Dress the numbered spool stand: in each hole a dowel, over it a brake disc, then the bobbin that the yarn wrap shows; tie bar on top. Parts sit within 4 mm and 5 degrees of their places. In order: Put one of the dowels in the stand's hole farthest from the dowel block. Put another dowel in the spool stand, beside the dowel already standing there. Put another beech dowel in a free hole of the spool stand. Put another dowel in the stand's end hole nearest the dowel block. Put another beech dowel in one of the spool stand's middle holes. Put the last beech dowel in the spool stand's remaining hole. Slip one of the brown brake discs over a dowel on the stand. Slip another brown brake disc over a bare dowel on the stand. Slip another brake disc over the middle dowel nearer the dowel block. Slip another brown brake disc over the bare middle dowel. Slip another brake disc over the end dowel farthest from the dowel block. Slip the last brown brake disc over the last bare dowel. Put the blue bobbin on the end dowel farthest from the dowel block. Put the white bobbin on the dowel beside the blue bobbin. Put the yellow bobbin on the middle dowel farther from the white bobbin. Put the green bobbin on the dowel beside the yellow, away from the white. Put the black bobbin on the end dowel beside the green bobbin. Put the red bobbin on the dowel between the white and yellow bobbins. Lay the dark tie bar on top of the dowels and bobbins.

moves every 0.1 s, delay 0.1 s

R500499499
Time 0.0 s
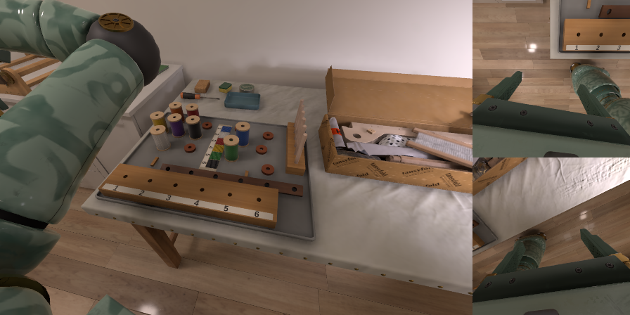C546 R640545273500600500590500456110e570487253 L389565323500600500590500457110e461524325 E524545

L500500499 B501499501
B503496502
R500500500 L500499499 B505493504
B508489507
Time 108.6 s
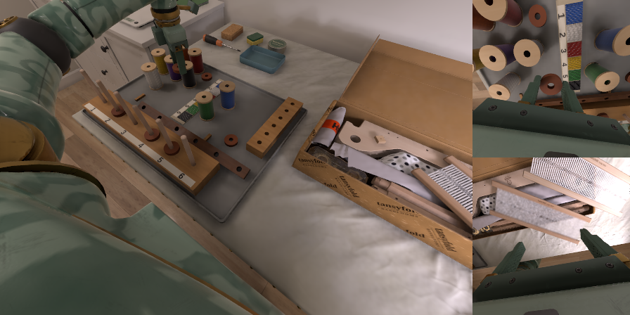C558 R646541245500600500579500439110e573484241 L454587389500600501559500420040e408543331 E536557

L473485473500482500500
L476485469500482500500
L477485465499482500500
L478485464499482500500
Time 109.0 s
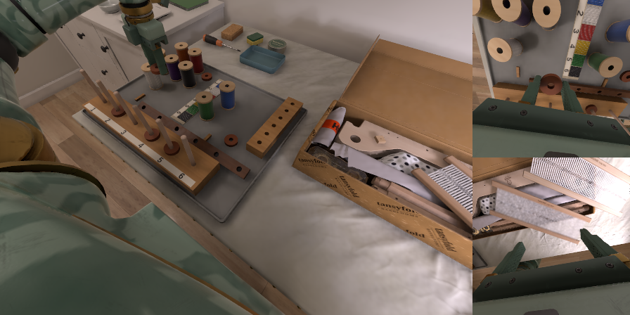C558 R646541245500600500579500439110e573484241 L442581377500600501579500439040e394537321 E536557

L479485464499482500500
L479485464500482500500
L480485465500482500500e478489468
L481488467499483500500e481491469
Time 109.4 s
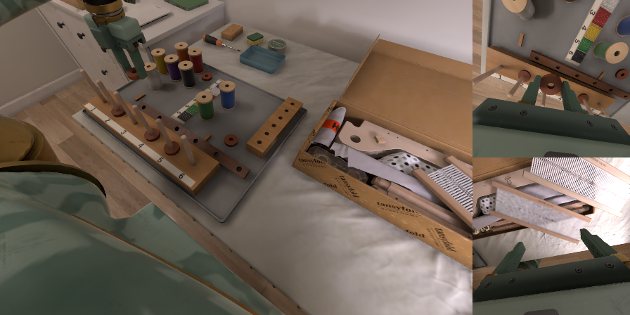C558 R646541245500600500579500439110e573484241 L433575362500600501593501462040e383532307 E536557

L483492471499485500500e484493471
L488498478499489500500e489495478
L492504485499493500500
L496507493500497500500
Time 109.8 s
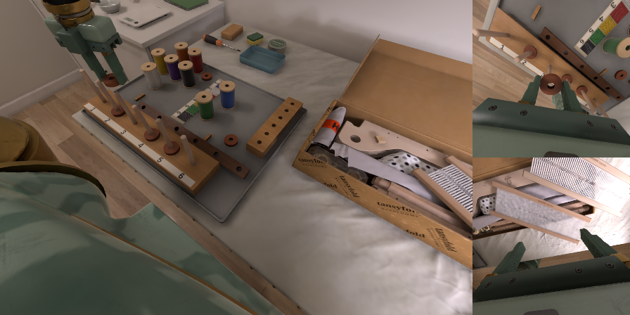C557 R646540245500600500579500439110e573484241 L426572351500600500598500482040e378529298 E536557

L498506498
hold
L500500500
hold
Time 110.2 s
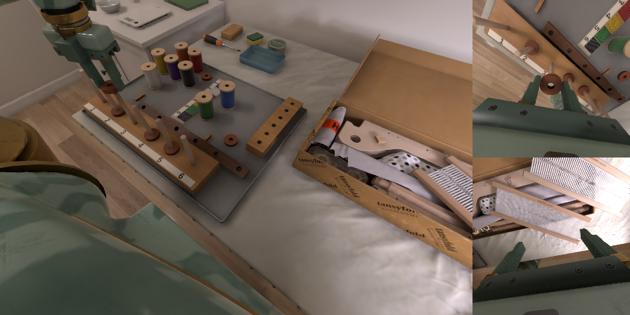C558 R646540245500600500579500439110e573484241 L425574350500600500599500483040e377529296 E536557

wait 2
L501502499
L501504499
L501507500
L500509500
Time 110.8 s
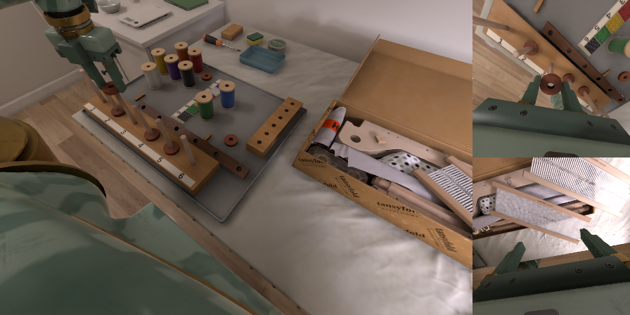C558 R646540245500600500579500439110e573484241 L426576350500600500599500483040e377530297 E536557

L500508499
L500505499
hold
L500501500
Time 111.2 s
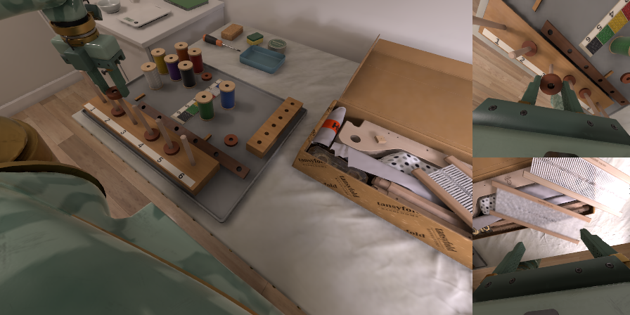C558 R646540245500600500579500439110e573484241 L426579350500600500599500483040e377530296 E536557

hold
hold
L500502499
L500506499498500500500
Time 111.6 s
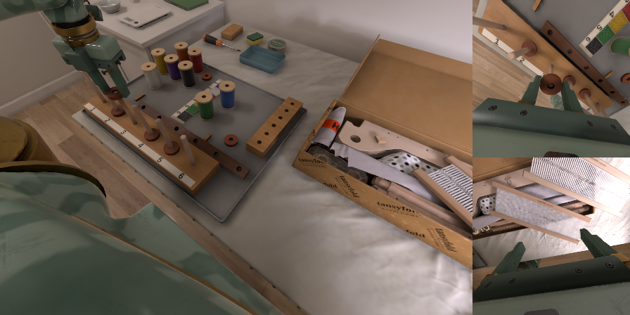C558 R646540245500600500579500439110e573484241 L426580350500600500599500483040e377530296 E536557

L499512499494500500500
L499516499490500501500
L500519499487500502500
L500519499485500503500
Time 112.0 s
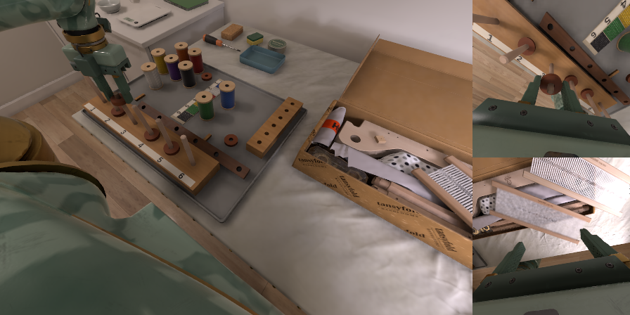C558 R646540245500600500579500439110e573484241 L426586350499599487599499483040e380531302 E536557

L499520499484500503500
L499520499484500503500
L500521499487500503500
L500522499490500502500
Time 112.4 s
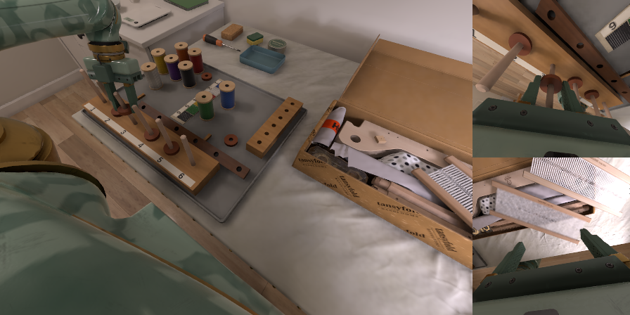C558 R646540245500600500579500439110e573484241 L426596349494593464599500483040e386535312 E536557

L500521499495500501500
L500520499
L500514499
L500507499500500500514
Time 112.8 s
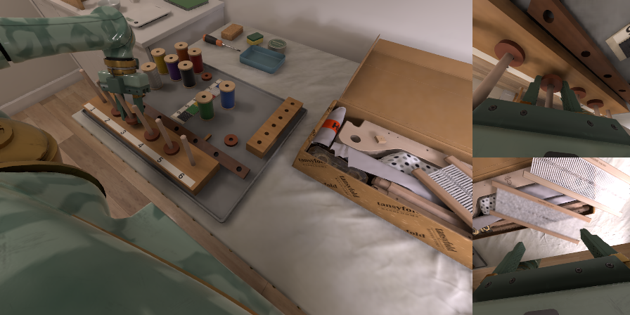C558 R646540245500600500579500439110e573484241 L426604349493591460599500483038e388537315 E536557

L500503500
hold
hold
L500498499
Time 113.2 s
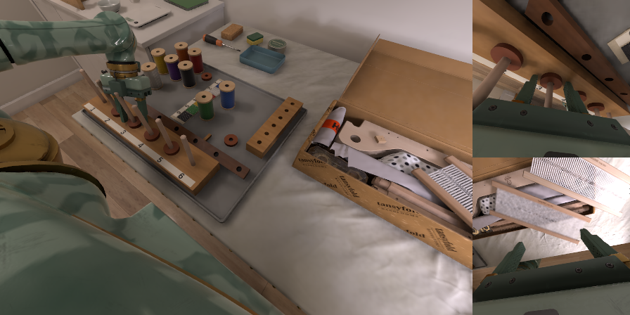C558 R646540245500600500579500439110e573484241 L426605349493591460599500483052e388537315 E536557

L500493499
L499486500
L499474501
L501466502501499500500
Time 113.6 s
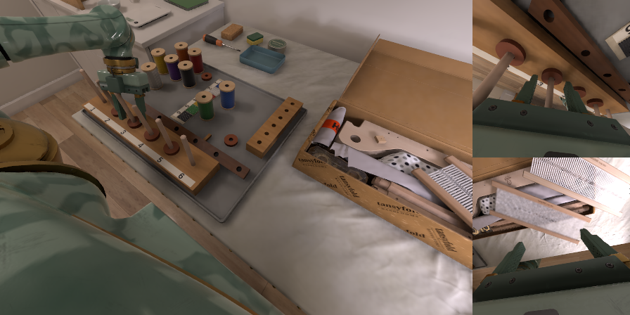C558 R646540245500600500579500439110e573484241 L426599349493591460599500483052e388536314 E536557

L507468509503498499500
L513474519505496499500
L521485530508493499500
L528494540511491500500
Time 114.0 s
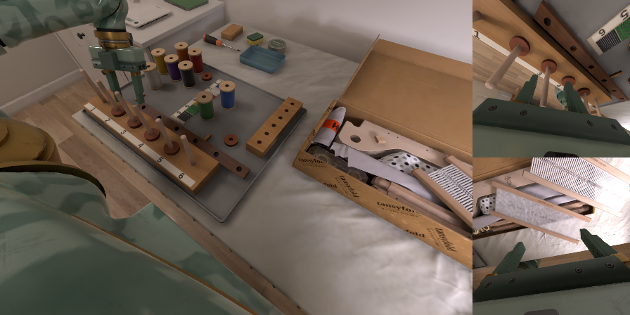C557 R646540245500600500579500439110e573484241 L431588357497594466599499489052e390537317 E536557

L531499545513490500500e524509525
L532501547514489500500
L533500549515489500500
L533501548515489501500
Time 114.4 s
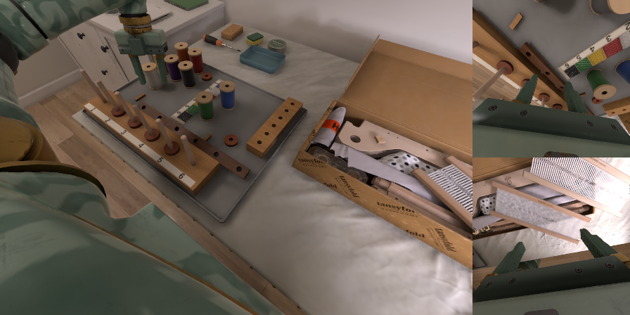C557 R646540245500600500579500439110e573484241 L445588377501599484600500506052e402541328 E536557

L532501548515490502500
L532500549515490502500
L532500550516489502500
L531500549516489503500
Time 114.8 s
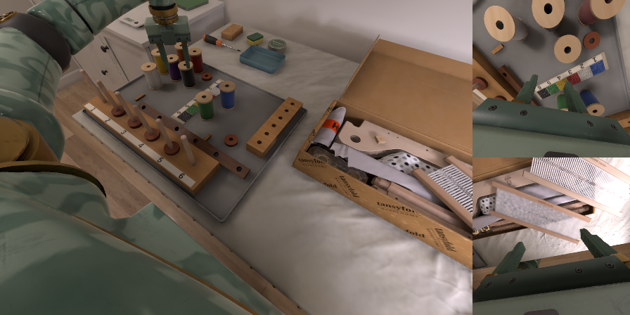C558 R646540245500600500579500439110e573484241 L459588398499600504598500522052e419544337 E536557

L530500546515490504500
L529500544514490504500
L523504536511492504500
L516506526508495503500
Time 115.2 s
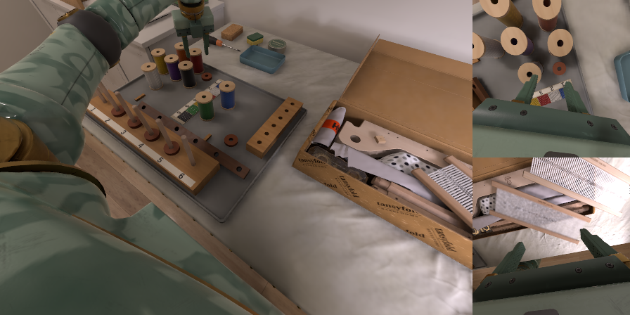C558 R646541245500600500579500439110e573484241 L471590415492598520593500536052e440545342 E536557

L509506516506497502500
L503505507
L500503502
hold
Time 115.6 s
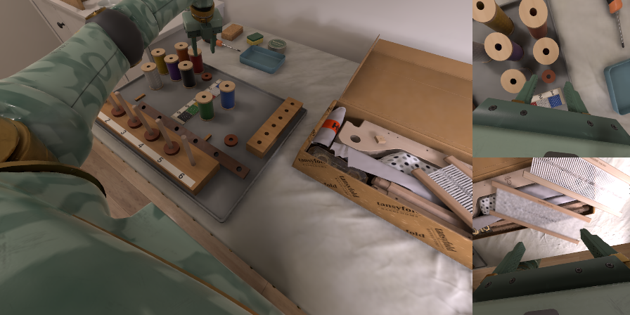C558 R646540245500600500579500439110e573484241 L474592420490596525592500539052e446545342 E536557

L500500500
hold
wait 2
L499503499
L499509498
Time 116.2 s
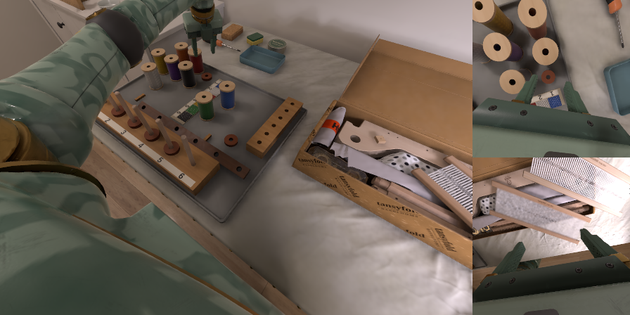C558 R646541245500600500579500439110e573484241 L473593420490596525592500538052e445546342 E536557

L498518498
L498524498
L498529498
L499530498
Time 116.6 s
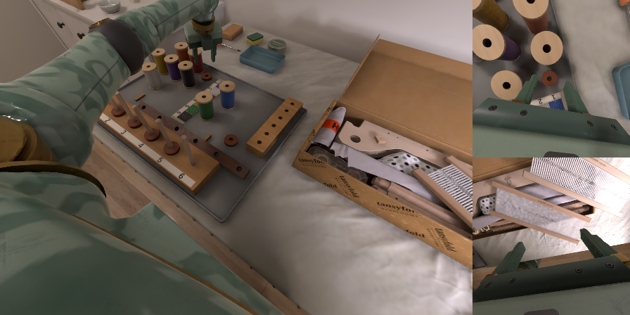C558 R646541245500600500579500439110e573484241 L473603419489596525592500538052e445550342 E536557

L499530498
L500526499e502508497
L500519500e503505498
L500511500e502503498
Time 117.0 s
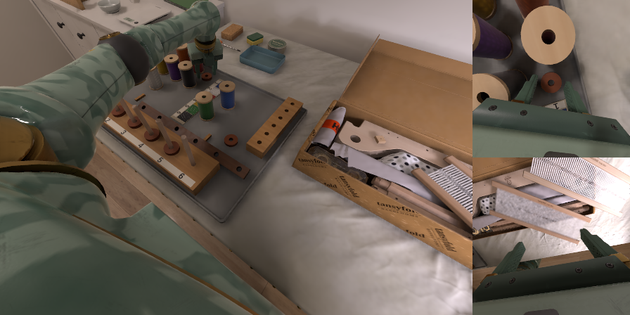C558 R646540245500600500579500439110e573484241 L473614419489596525592500538052e446554341 E536557

L500505499
hold
L499502499500500500500
hold
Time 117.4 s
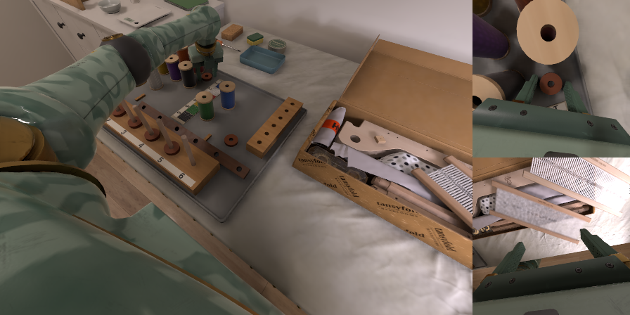C557 R646541245500600500579500439110e573484241 L473615419490596526592499539052e446555341 E536557

hold
L500502499500500501483
hold
hold
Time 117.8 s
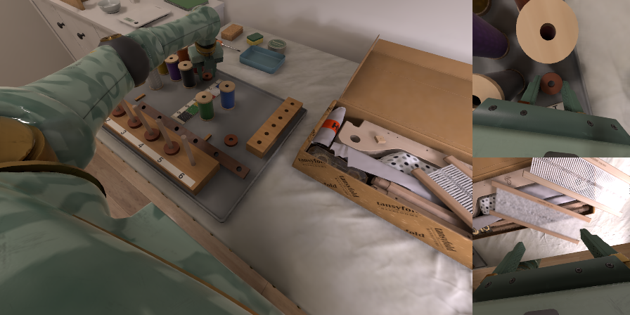C557 R646541245500600500579500439110e573484241 L473615419490596526592499539041e445555341 E536557

hold
L498501499
L498496499499500500490
L498488499
L500473500
L500462500
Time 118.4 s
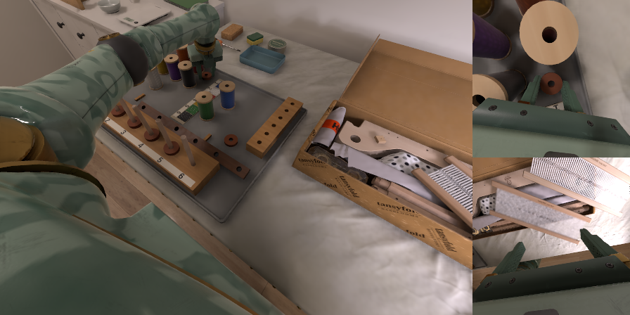C558 R646540245500600500579500439110e573484241 L473612419490596526592500539041e444552341 E536557

L498457499500501501500
L495458497500502501500
L486463492500505500500
L477471486499508500500
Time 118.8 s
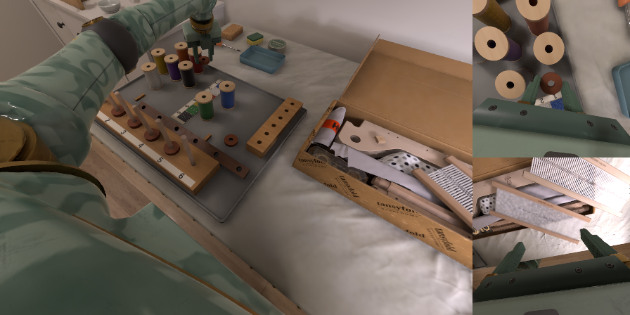C558 R646541245500600500579500439110e573484241 L471594418490596526593500536041e437546341 E536557

L465479479499512500500
L458485475499515500500
L454488473499517500500
L454489472498517500500
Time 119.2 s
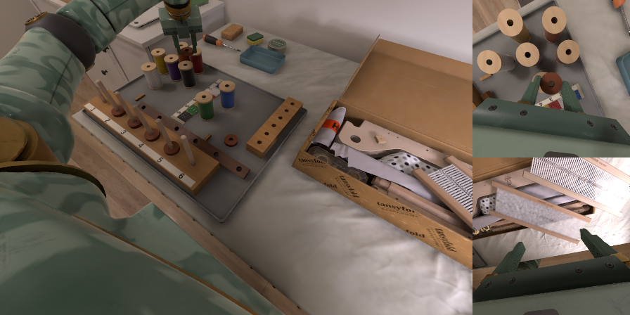C558 R646540245500600500579500439110e573484241 L456585409495596528598500517041e414544334 E536557

L454489472498517499500
L454488472499517499500
L454488472499517500500
L453488471498517500500
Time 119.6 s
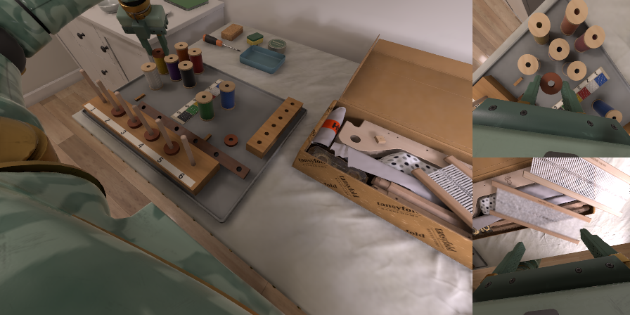C558 R646540245500600500579500439110e573484241 L436580398502596529600500492041e394538321 E536557

L454488471498517499500
L453487471499518499500e472482461
L453487472499517500500e477489463
L454488472499517500500
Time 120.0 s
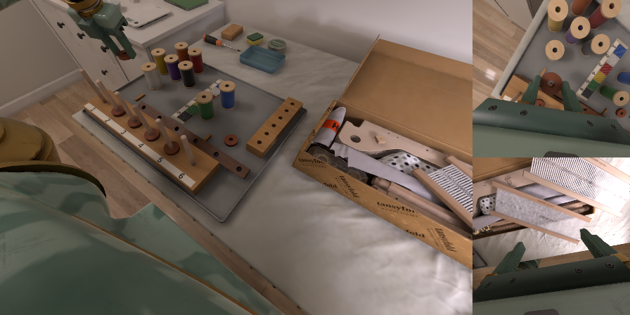C558 R646540245500600500579500439110e573484241 L416574386509596527594500466041e381530304 E536557

L458491474499516500500
L461493477499514499500
L470499482499511500500
L480504487500507500500
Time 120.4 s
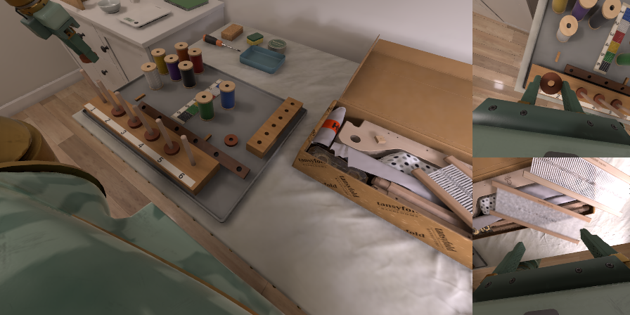C557 R646540245500600500579500439110e573484241 L398571376515596523584500446041e376528292 E536557

L490507493500504500500
L496506498
L499504500
hold
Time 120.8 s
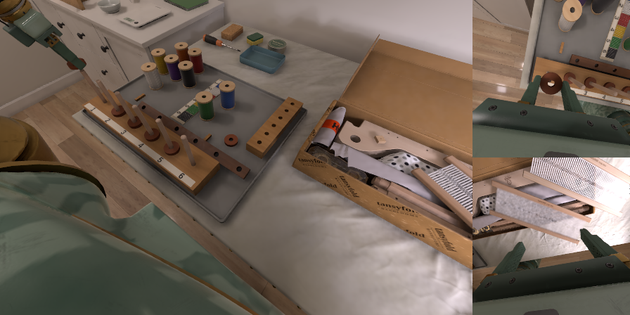C558 R646540245500600500579500439110e573484241 L394573374516596522581500442041e375528290 E536557

hold
hold
hold
L499502501
L499504502501500500500
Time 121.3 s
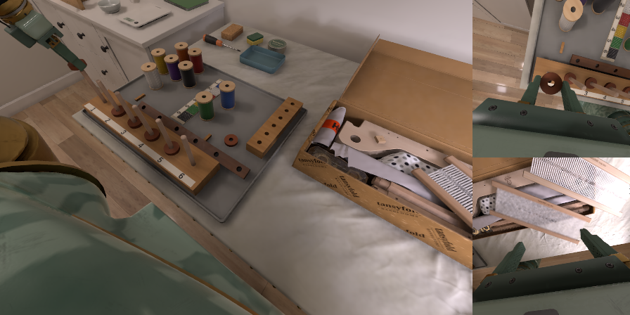C558 R646540245500600500579500439110e573484241 L394574374516596523581500442041e375528290 E536557

L499507501
L499509500501500500500
L500508500e499506499
L500506500
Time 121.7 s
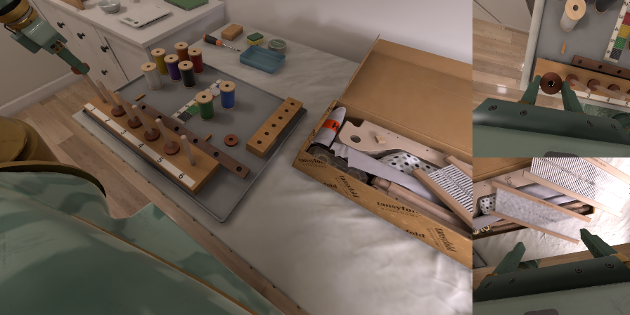C558 R646540245500600500579500439110e573484241 L394577375516596524581501442041e375530290 E536557

L500504499
L500501499
hold
hold
L500503500
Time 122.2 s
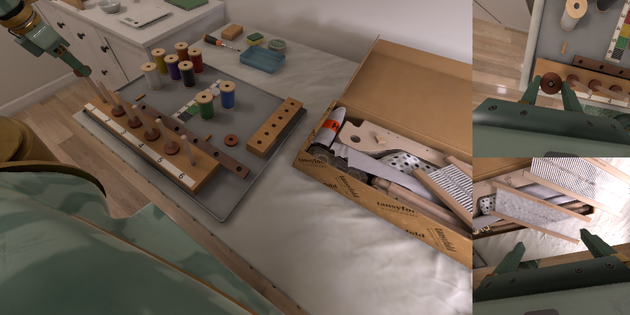C558 R646541245500600500579500439110e573484241 L394579375516596524581501442041e375530290 E536557

L500506499499500500500
L499509499495500503500
L499512499491500506500
L500513500488500509500
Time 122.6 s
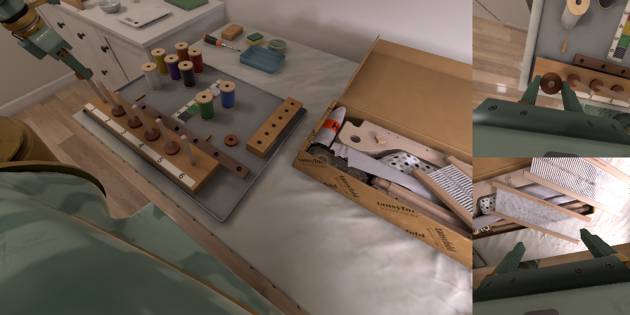C557 R646540245500600500579500439110e573484241 L394582374513597519581500442041e376530294 E536557

L500512500487500510500
L499511500486500511500
L499511499486500511500
L499512500486500511500
